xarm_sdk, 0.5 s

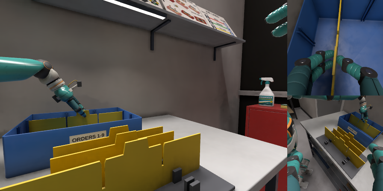R 377 -111 318, -3 85 -52, 97 16 20, 126, tips 0 -75 146, 12 74 147, -12 74 147. L 653 480 112, 50 -32 -81, -61 -79 -7, 1, tips 0 10 145, 12 -9 146, -12 -9 146. Base. Camera 194 30 236, 94 32 -7, 33 -95 0
right.set_servo_cartesian([376.7, -111.0, 317.5, 159.1, -56.0, 116.9])
right.set_gripper_position(850)
right.move_thumb(0.0, -74.9, 145.6)
right.move_index(11.5, 73.6, 146.7)
right.move_middle(-11.5, 73.6, 146.7)
left.set_servo_cartesian([653.4, 480.4, 111.9, -175.2, -36.0, -40.7])
left.set_gripper_position(10)
left.move_thumb(0.0, 9.8, 144.9)
left.move_index(11.5, -8.7, 146.3)
left.move_middle(-11.5, -8.8, 146.3)
base.move(0.0, 0.0, 0.0)

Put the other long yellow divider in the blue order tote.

right.set_servo_cartesian([376.8, -111.0, 317.9, 159.1, -56.0, 117.0])
left.set_servo_cartesian([651.4, 477.1, 143.1, -175.2, -35.8, -40.7])
left.set_gripper_position(223)
left.move_thumb(0.0, 25.9, 144.9)
left.move_index(11.5, -24.3, 146.1)
left.move_middle(-11.5, -24.4, 146.2)
base.move(0.0, -0.2, 0.0)
